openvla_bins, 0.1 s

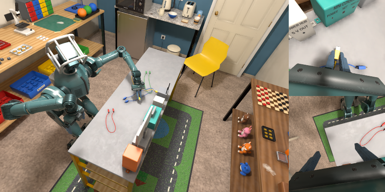R -405 171 1025, -11 69 72, 38 -64 67, 110. L -46 14 1516, 10 97 22, -93 17 -32, 15. Base. Camera 1160, 11 -69 -72

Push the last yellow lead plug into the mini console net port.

128 128 128 128 128 128 255 128 136 117 130 113 113 18 128 128 128
